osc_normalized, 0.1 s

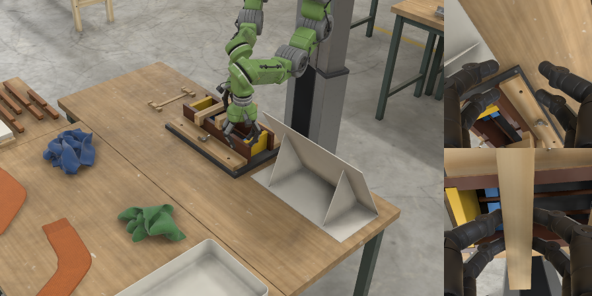R 337 157 158, 1 0 -100, 22 -98 1, 24, tips 19 -20 146, 18 20 146, -18 20 145, -18 -19 146. L 442 396 217, -1 -1 -100, 97 -26 0, 42, tips 18 29 147, 18 -29 146, -18 -29 147, -18 29 147. Base. Camera 1127 1676 1273, -35 -72 -60, -90 43 1

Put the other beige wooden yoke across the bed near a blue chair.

[-0.012, 0.006, -0.035, -0.001, -0.001, 0.010, 0.86, 0.000, 0.000, 0.000, 0.000, 0.000, 0.000, 0.000, 0.000, 0.000, 0.000, 0.000, 0.000, 0.001, 0.011, 0.002, 0.000, 0.000, 0.000, 0.34, 0.000, 0.000, 0.000, 0.000, 0.000, 0.000, 0.000, 0.000, 0.000, 0.000, 0.000, 0.000, 0.000, 0.000, 0.000]
